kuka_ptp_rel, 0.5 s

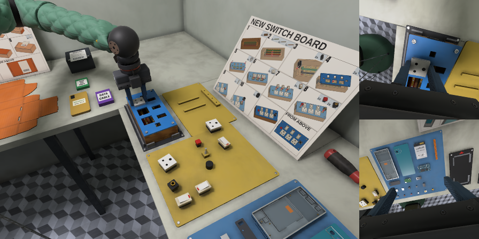R joints 93 60 -83 113 -85 98 -126, 703 -314 234, 0 0 -100, 0 -100 0, 110. L joints 78 75 -88 132 -99 84 -34, 552 361 60, 0 0 -100, 100 -1 0, 39. Torso joints 613. Base. Camera 459 -242 489, 28 69 -67, 90 -42 -6

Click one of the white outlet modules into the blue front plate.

R: PTP_REL {A1 -0.03, A2 -0.11, A3 -0.03, A4 -0.20, A5 0.00, A6 0.01, A7 -0.10}
L: PTP_REL {A1 -0.15, A2 -0.18, A3 0.30, A4 -0.25, A5 0.14, A6 0.17, A7 -0.10}
L: GRIP(29.3)
